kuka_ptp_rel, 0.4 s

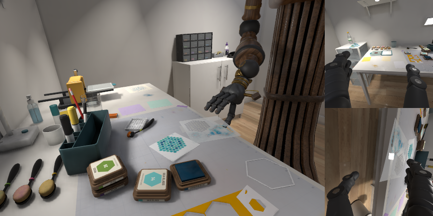R joints -28 2 96 -42 -32 61, 385 -336 759, 65 -37 -67, 58 -33 74, 113, tips 0 -58 146, 23 73 147, 0 73 147, -23 72 147. L joints 6 21 83 106 -38 -7, 666 260 1021, 82 -57 -7, -57 -80 -18, 126, tips 0 76 145, 23 -74 147, 0 -74 147, -23 -74 147. Torso joints 889. Camera 1001 -297 1043, -85 -38 -37, -38 92 -7

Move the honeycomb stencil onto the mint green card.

R: PTP_REL {A1 -0.54, A2 0.59, A3 -2.35, A4 -11.89, A5 5.16, A6 10.96}
R: GRIP(94.0)
R: SET_thumb({thumb_x 0.0, thumb_y 4.1, thumb_z -1.7})
R: SET_index({index_x 0.0, index_y -15.3, index_z -1.8})
R: SET_middle({middle_x 0.0, middle_y -15.3, middle_z -1.8})
R: SET_ring({ring_x 0.0, ring_y -15.1, ring_z -1.8})
